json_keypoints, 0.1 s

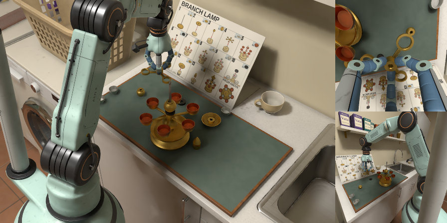R 471 149 178, 0 0 -100, 73 69 0, 20, tips 0 -18 145, 15 8 144, -16 10 145. Base. Camera -315 -627 1014, 53 49 -69, 68 -73 0
{"arm": {"points": [470.9, 149.1, 298.0, 456.3, 135.8, 178.0, 485.2, 163.1, 178.0], "thumb": [0.0, -17.9, 144.7], "index": [14.6, 7.7, 144.1], "middle": [-16.5, 9.7, 144.8]}, "base": [0.0, 0.0, 0.000]}

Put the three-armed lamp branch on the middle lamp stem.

{"arm": {"points": [456.9, 114.2, 334.0, 448.3, 105.4, 214.0, 465.3, 123.7, 214.0], "thumb": [0.0, -8.2, 139.8], "index": [1.9, 1.1, 137.2], "middle": [-2.7, 0.8, 136.8]}, "base": [-0.1, 0.1, 0.000]}
